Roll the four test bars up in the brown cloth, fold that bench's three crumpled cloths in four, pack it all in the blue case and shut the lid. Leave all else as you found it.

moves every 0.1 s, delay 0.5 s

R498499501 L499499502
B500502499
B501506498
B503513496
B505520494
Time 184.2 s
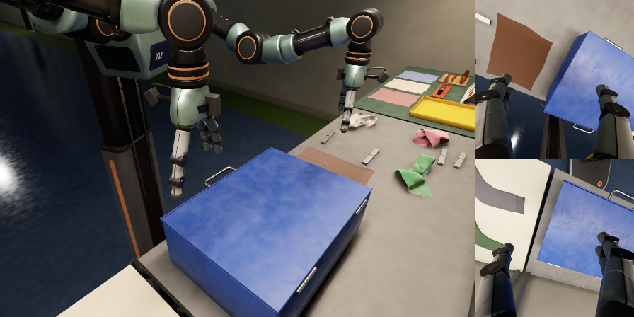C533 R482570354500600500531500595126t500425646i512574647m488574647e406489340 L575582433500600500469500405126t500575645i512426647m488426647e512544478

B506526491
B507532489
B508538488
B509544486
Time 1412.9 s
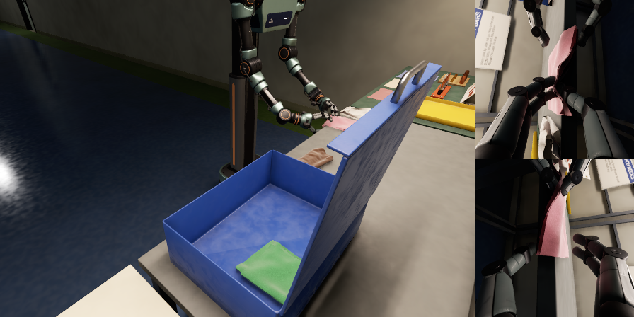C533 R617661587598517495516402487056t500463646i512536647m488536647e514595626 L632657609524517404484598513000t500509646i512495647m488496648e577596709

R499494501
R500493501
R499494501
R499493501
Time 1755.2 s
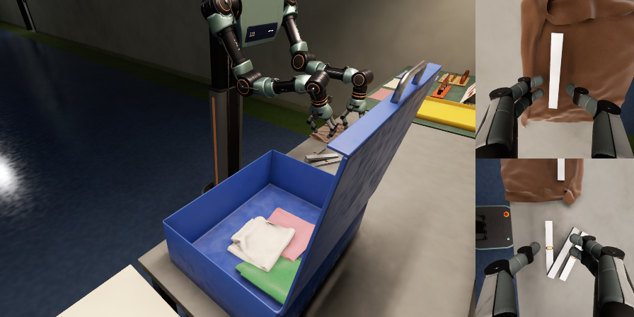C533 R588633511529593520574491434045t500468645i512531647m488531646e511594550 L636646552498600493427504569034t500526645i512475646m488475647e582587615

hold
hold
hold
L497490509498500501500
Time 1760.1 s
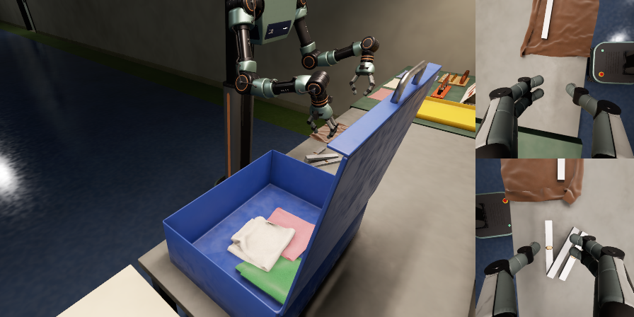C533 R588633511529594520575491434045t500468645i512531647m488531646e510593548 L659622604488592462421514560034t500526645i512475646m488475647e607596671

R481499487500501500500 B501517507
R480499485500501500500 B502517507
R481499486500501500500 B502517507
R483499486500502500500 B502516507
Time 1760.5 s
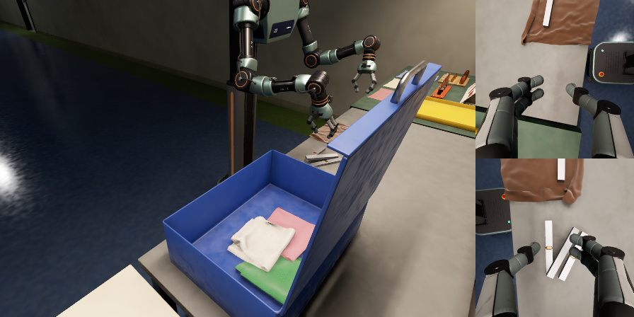C533 R588633511529594521575491434045t500468645i512531647m488531646e509590547 L665622612488592462420514558034t500526645i512475646m488475647e612596679

R483499486 B502516506
R483499487 B502516506
R483499488500501500500 B501515506
R483499488 B501515506
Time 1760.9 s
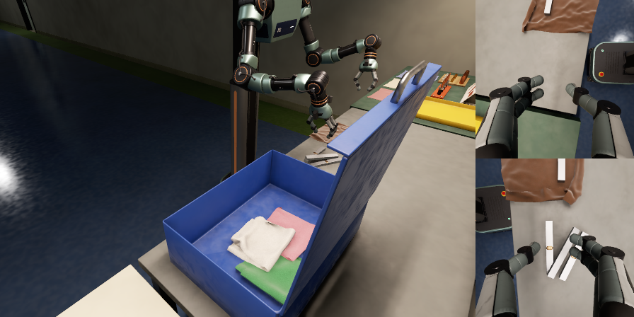C533 R588633511529594520575491434045t500468645i512531647m488531646e509586548 L670622620489592462419514556034t500526645i512475646m488475647e616596686

R485498489 B501514505
R485499489500501500500 B501513505
R487499490 B501512505
R487499490500501500500 B502512505
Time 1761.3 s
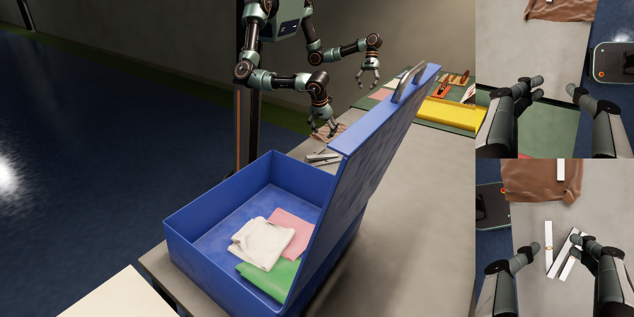C533 R588633511529593521575491434045t500468645i512531647m488531646e509582549 L676622628490592462417514555034t500526645i512475646m488475647e620596693

R488499491500501500500 B502511505
R489499492499501500500 B501510504
R490498493 B501509504
R490498494500501500500 B501509503
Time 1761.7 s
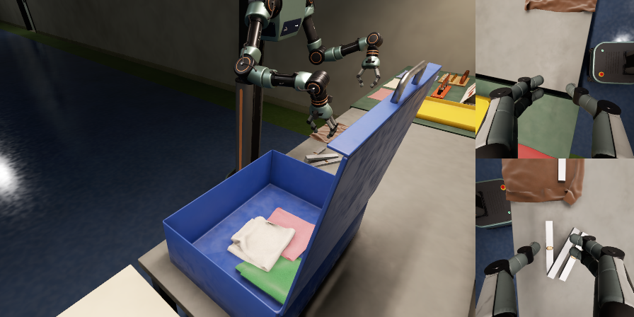C533 R588633511529594521575492434045t500468645i512531647m488531646e510579550 L679622635490592462417514554034t500526645i512475646m488475647e623596698

R491499495 B501508503
R493499495500501500500 B500507503
R494499496 B500505502
R495499497 B500504502
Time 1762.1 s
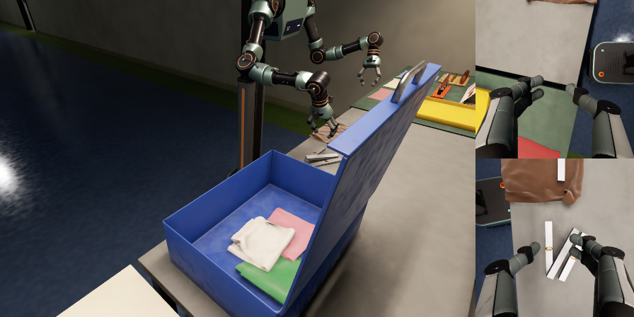C533 R589633511529594520575491434045t500468645i512531647m488531646e511576551 L683622640491592462416514552034t500526645i512475646m488475647e625596702

R495499498 B501503501
R496499498 B501503501
hold
hold
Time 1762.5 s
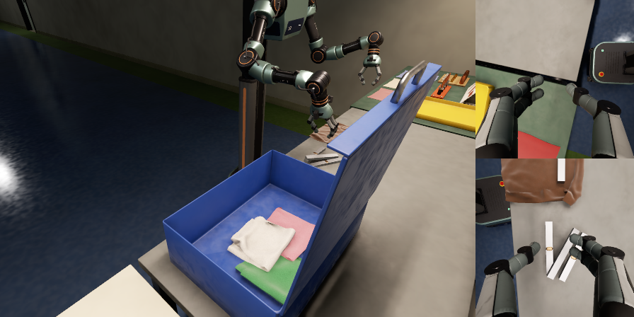C533 R589633511529594520575491434045t500468645i512531647m488531646e512574552 L685622644491592461415514552034t500526645i512475646m488475647e626596706

R499498501
hold
hold
hold
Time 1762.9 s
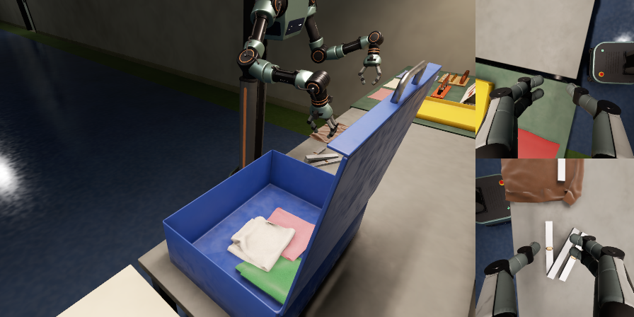C533 R588633511529593521575491434045t500468645i512531647m488531646e513573553 L686622645491592462415514551034t500526645i512475646m488475647e627596707

hold
R500501499499504503500t500504500i500496500m500496500
R499504497497508505500i500495500m500495500
R499505496497510506500t500504500i500495500
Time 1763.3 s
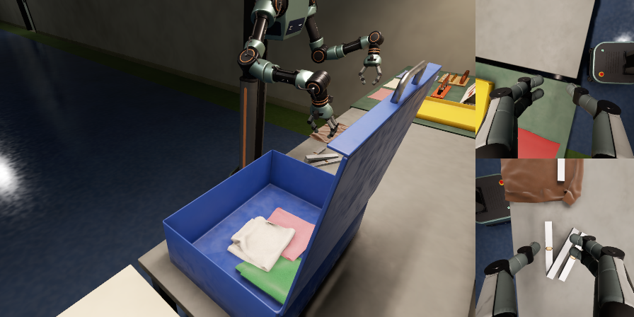C533 R588633511529594521575491434045t500468645i512531647m488531646e513573553 L686622645491592461415514551034t500526645i512475646m488475647e627596707

R499506497497510507500t500503500i500498500
R500505496496510507500t500510497i500493498m500493498
R499506496496510507500t500503500i500498500m500498500
R499505496497510507500t500507499i500493499m500494499
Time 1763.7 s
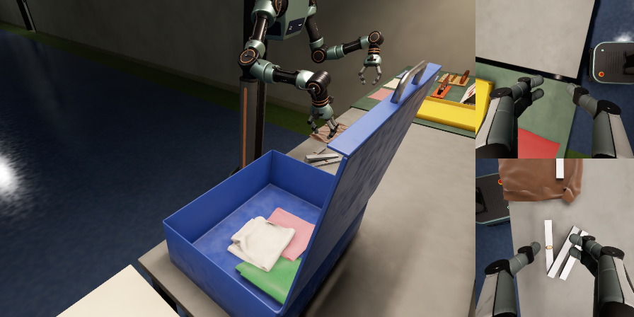C533 R588634510526595517571493430040t500471645i512528647m488528646e514574553 L686622645491592462415514551034t500526645i512475646m488475647e627596707

R499505496497511507500t500496502i500502501m500502501
R500506497497511507500
R500506496496510507500
R500506496496510507500
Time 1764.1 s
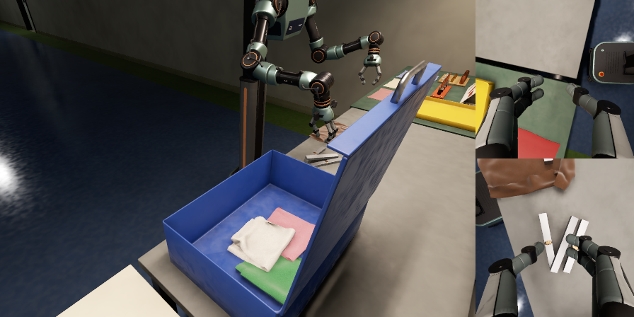C533 R588637507519598510561496421028t500478644i512523646m488523646e517577555 L686622645491592462415514551034t500526645i512475646m488475647e627596707

R499505496497510507500
R499505496497510507500
R499506496497510507500
R500506496496510507500
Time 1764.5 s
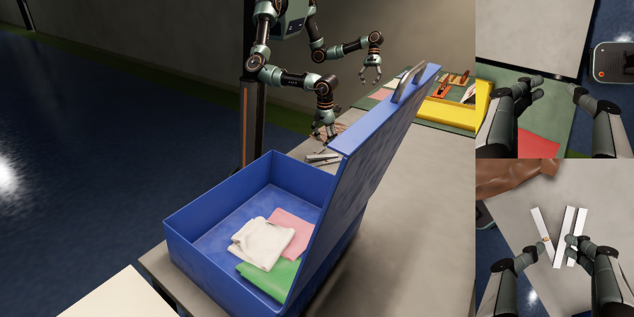C533 R588640505510599503548498413032t500475646i512524646m488524646e522580557 L686622645491592461415514551034t500526645i512475646m488475647e627596707

R500505496496509507500
R500502499498505504500
R499500500499502501500
hold
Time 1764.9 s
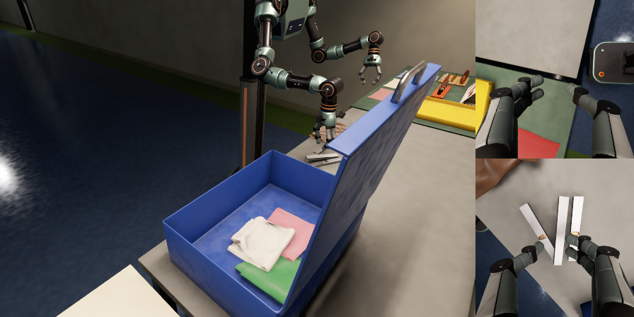C533 R587643503500600498535499406033t500474646i512524646m488524646e529583558 L686622645491592461415514551034t500526645i512475646m488475647e627596707

hold
hold
hold
R500498501
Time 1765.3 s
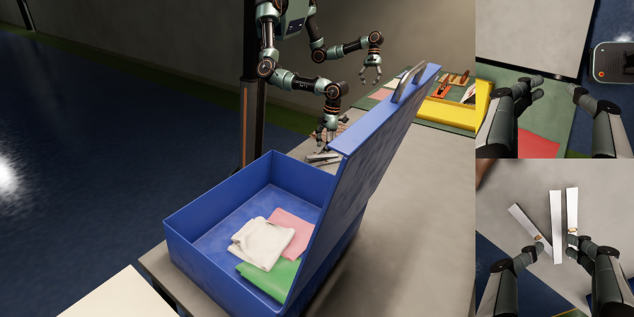C533 R587645501493600496527497404033t500474646i512524646m488524646e534584559 L686622645491592461415514551034t500526645i512475646m488475647e627596707

hold
R500498502
hold
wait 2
R501505501
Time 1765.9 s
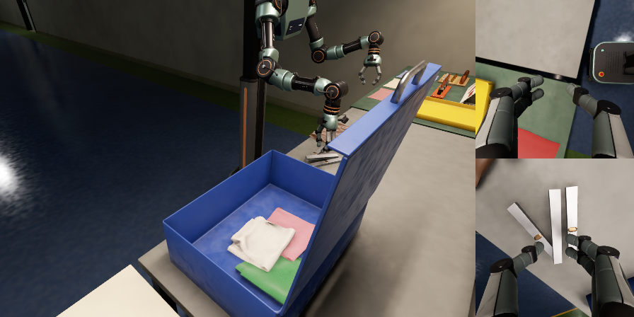C533 R587645501493600495527497404033t500474646i512524646m488524646e533584559 L686622645491592461415514551034t500526645i512475646m488475647e627596707

R501510502
R501513502
R501512502
R501510502
R500507502500501500500
R500506501
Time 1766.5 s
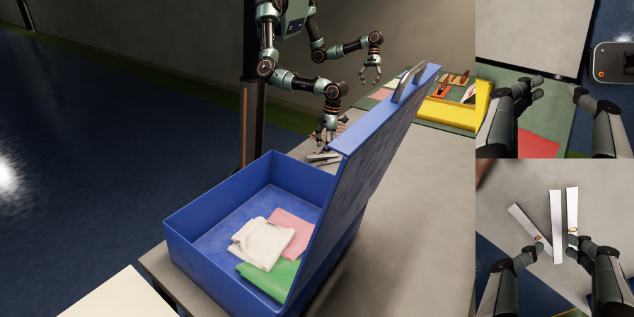C533 R588647502493600495527497404033t500474646i512524646m488524646e534584560 L686622645491592461415514551034t500526645i512475646m488475647e627596707

R500504500
R500503500
R500502499
R500502499
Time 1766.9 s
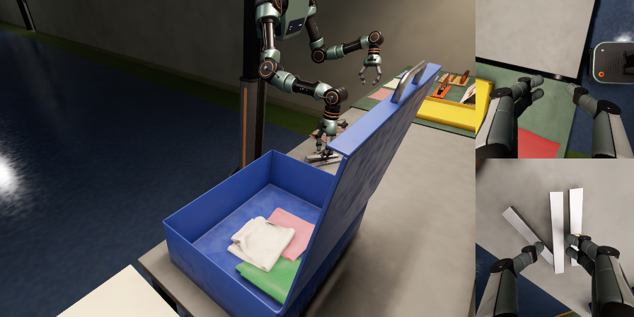C533 R588652502493600495527497404033t500474646i512524646m488524646e536585561 L686622645491592461415514551034t500526645i512475646m488475647e627596707

R500502498
R500503498
R500504498
R500504499
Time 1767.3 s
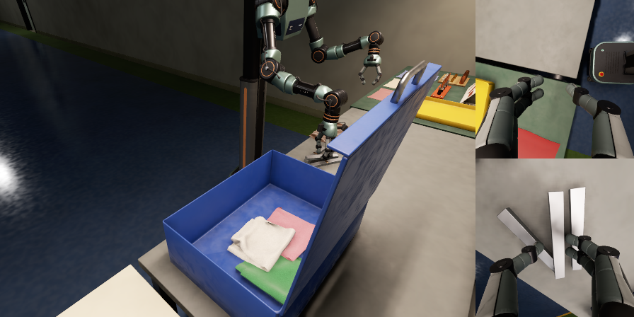C533 R588654502493600496526498403033t500474646i512524646m488524646e538585561 L686622645491592461415514551034t500526645i512475646m488475647e627596707

R499505499
R499505499i500502500
hold
Rt500502500i500503501
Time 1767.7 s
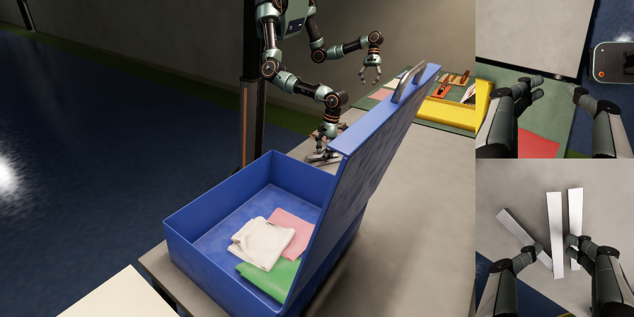C533 R589654501493600496526498403035t500473646i512524646m488524646e539585561 L686622645491592461415514551034t500526645i512475646m488475647e627596707

hold
Ri500504502
Rt500505500i500497501m500495500
R498505502
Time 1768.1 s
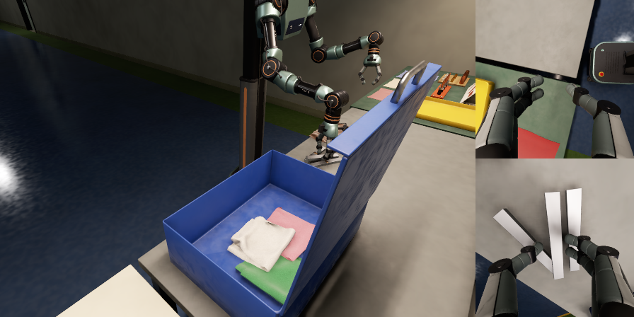C533 R589654501493600496526498403033t500473645i512523646m488524646e539584560 L686622646491592461415514551034t500526645i512475646m488475647e627596706

Rt500505500i500497501
Rt500505500i500502501m500496500
Rt500505500m500496500
Rt500505500i500504501m500496500
Rt500505500m500499500
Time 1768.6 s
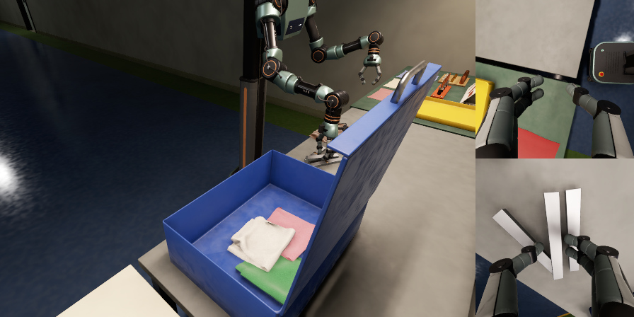C533 R589654500493600496526497403028t500476645i512520646m488523646e539585561 L686622645491592461415514551034t500526645i512475646m488475647e627596706

Rt500508497i500495499m500493498
Rt500517492i500487496m500485494
Rt500524487i500481493m500479491
hold
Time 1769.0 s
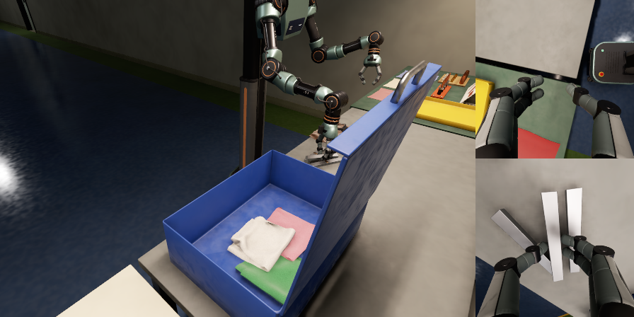C533 R589655501494600495526497403019t500482646i512518645m488518647e539585561 L686622645491592461415514551034t500526645i512475646m488475647e627596706

R499498501t500524488i500481493m500479492
R499495501t500523488
R499491501
R499489502
R501487504499498500500
R503485507499497499500
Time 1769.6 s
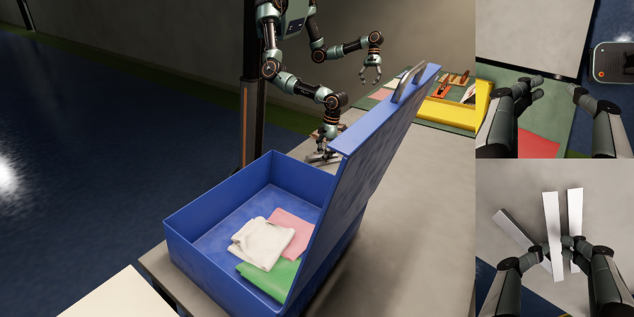C533 R589655501493600495526497404015t500485645i512516645m488517646e539585561 L686622645491592461415514551034t500526645i512475646m488475647e627596707

R505483509499496498500
R507482511499495498500
R510484516499493498500
R514487520498493497500
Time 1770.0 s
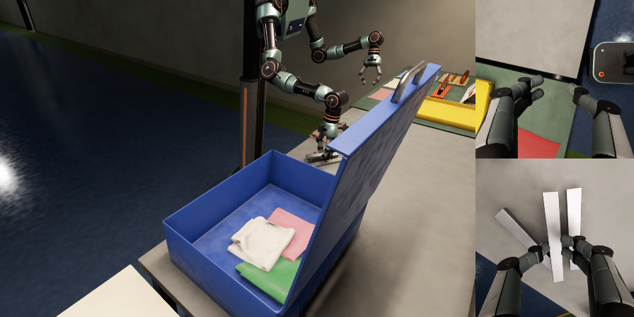C533 R589653501493600496526498404015t500485645i512516646m488517646e537585561 L686622645491592462415514551034t500526645i512475646m488475647e627596707

R516492524497493497500
R519495527497492497500
R520498528497492497500
R521498528496492496500
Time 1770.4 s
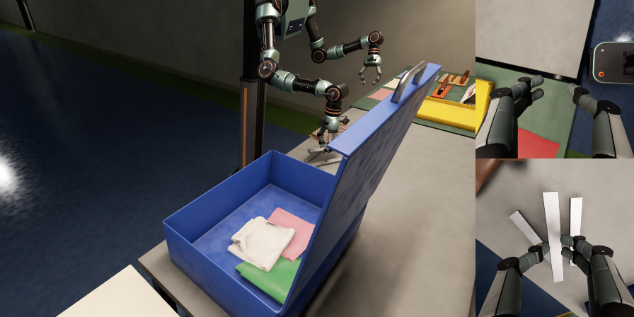C533 R591646505496600493533495406015t500485645i512516646m488517646e534586562 L686622645491592462415514551034t500526645i512475646m488475647e627596707

R520497528496492496500
R520497528497492497500
R520498529497492497500
R520498528496492496500
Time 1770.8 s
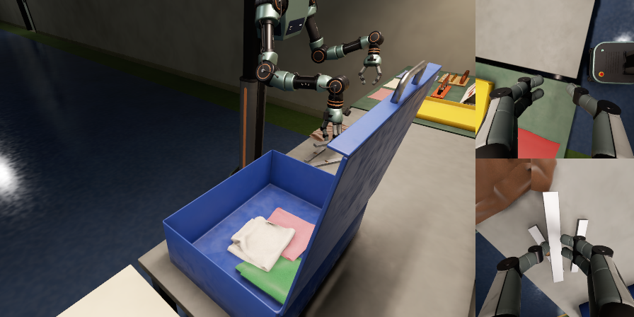C533 R599644514501599489543490410015t500485645i512516646m488517646e534591569 L686622645491592462415514551034t500526645i512475646m488475647e627596707

R520498528496492496500
R520498529497492497500
R520498528497492497500
R519498527496492496500
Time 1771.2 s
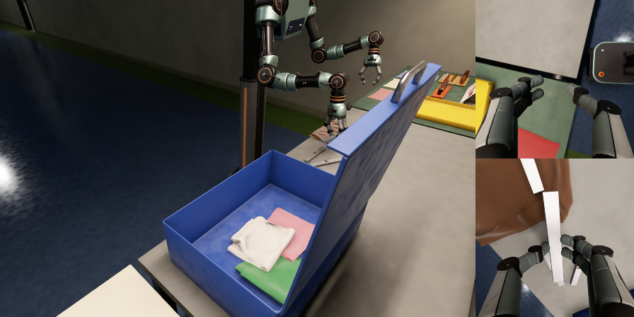C533 R608644526508599485552483417015t500485645i512516646m488517646e537596578 L686622645491592462415514551034t500526645i512475646m488475647e627596707

R518500526497493496500
R515502523498495497500
R514503519498497498500
R512506517498497499500
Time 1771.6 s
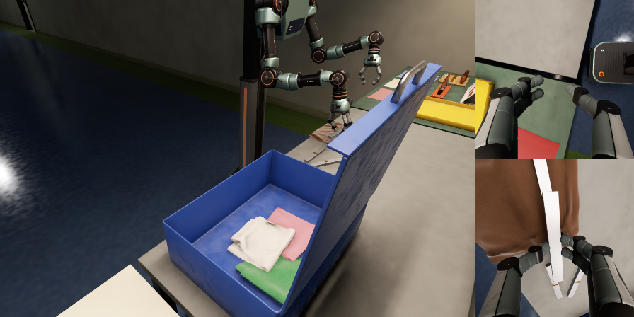C533 R616644537514597481561476424015t500485645i512516646m488517646e541600590 L686622645491592461415514551034t500526645i512475646m488475647e627596707

R511507516499498499500
R510507515499498498500
R508505512
hold
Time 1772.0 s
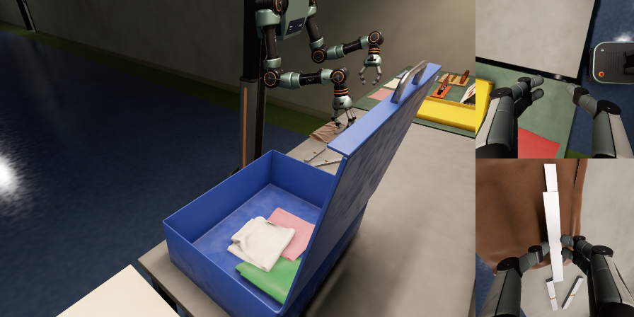C533 R624644547521596479566470431015t500485645i512516646m488517646e545602601 L686622645491592461415514551034t500526645i512475646m488475647e627596707

R500499502
hold
Rt500523489i500480492m500479491
R499498500
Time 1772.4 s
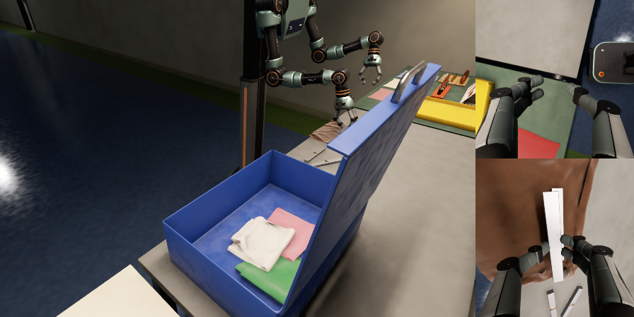C533 R629648553523595477567468434015t500485645i512516646m488517646e548602608 L686622645491592461415514551034t500526645i512475646m488475647e627596707

hold
R499498500
hold
hold
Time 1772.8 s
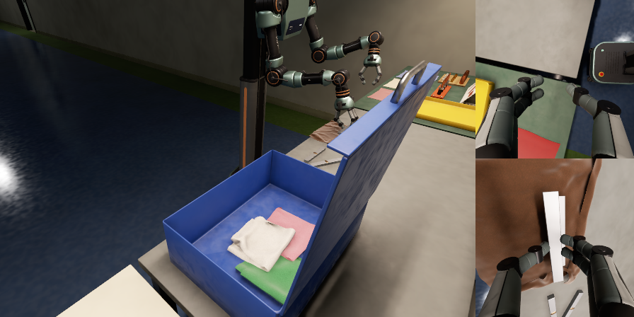C533 R630648554523595477567468434015t500485645i512516646m488517646e548602608 L686622645491592461415514551034t500526645i512475646m488475647e627596707

R498503500
R497507500501500499500
R496509500502500498500
R497507499
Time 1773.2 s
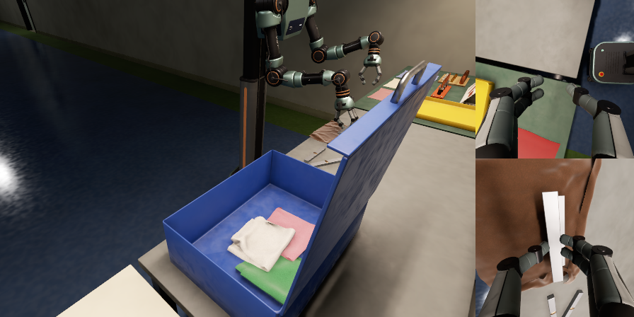C533 R630648554523595478567468434015t500484645i512516646m488516646e548602608 L686622645491592461415514551034t500526645i512475646m488475647e627596707

R499506500
R500505501
R500504501
R499503500
R499501500
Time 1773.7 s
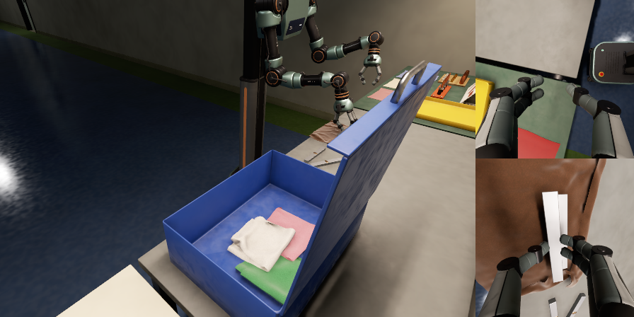C533 R629652554525595479567468433015t500484645i512515646m488516646e546602607 L686622645491592461415514551034t500526645i512475646m488475647e627596707

hold
hold
R499499501t500512495i500490496m500490496
Rt500501500i500499500m500499500
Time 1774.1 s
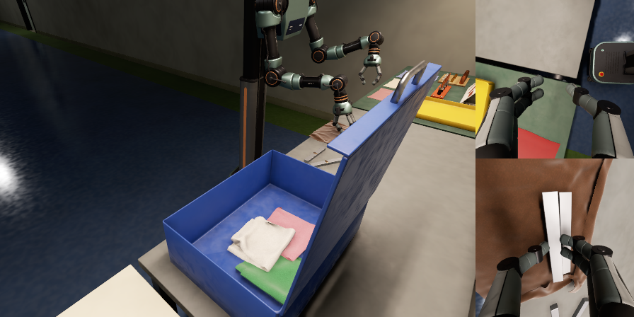C533 R629655554525595479567468433015t500484645i512515646m488516646e546602607 L686622645491592461415514551034t500526645i512475646m488475647e627596707

Rt500499500i500501500m500501500
Rt500498499i500503500m500503500
Rt500497499i500504500m500504500
R499499500t500492500i500508500m500508500
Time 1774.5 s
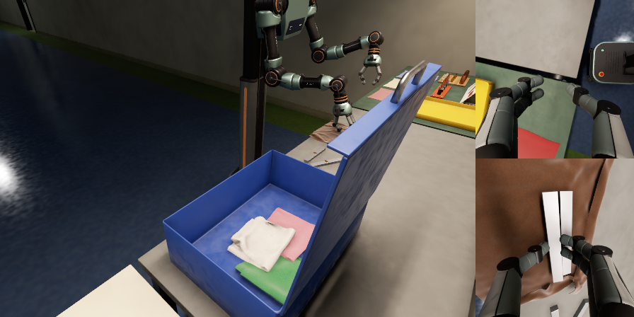C533 R629655554525595479567468433015t500484645i512516646m488516646e546602607 L686622645491592461415514551034t500526645i512475646m488475647e627596707

hold
Ri500505500
Ri500503501
Rt500498500
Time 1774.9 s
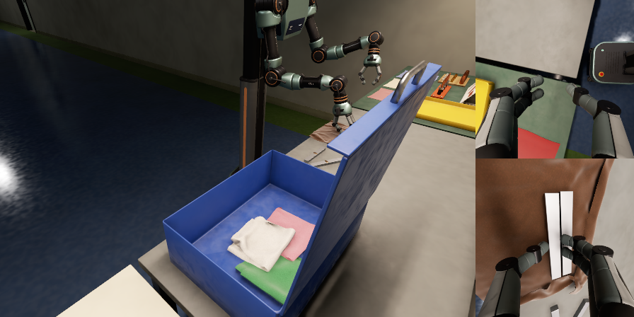C533 R629655554525595479567468433020t500481645i512518646m488518646e546602607 L686622645491592461415514551034t500526645i512475646m488475647e627596707

hold
R499499500t500498500
R499498500
R499497500t500498501
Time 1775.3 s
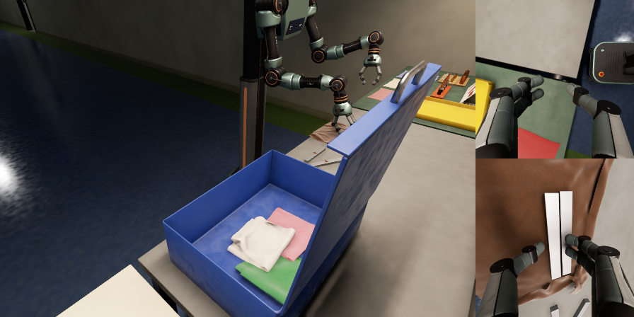C533 R629655554525595479567468433033t500475645i512525647m488525646e546602607 L686622645491592461415514551034t500526645i512475646m488475647e627596707

R499495501
R499492501t500501500
R500488500501500500500t500501500
R500484498502500502500
R500481496503500505500
R499480495504500509500
R500483495504500508500
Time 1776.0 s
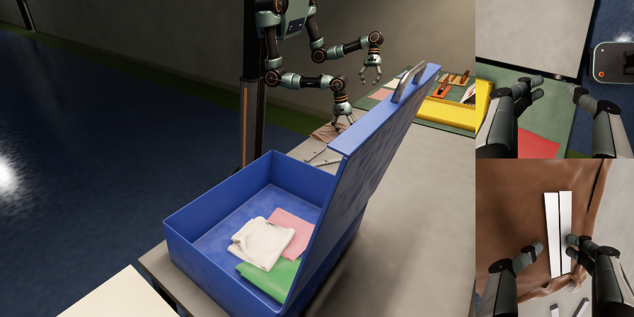C533 R629654554525595479567468433035t500473646i512525647m488525646e546602607 L686622645491592461415514551034t500526645i512475646m488475647e627596707

R499491497
R499496500501500501500
R498499501
R499499501
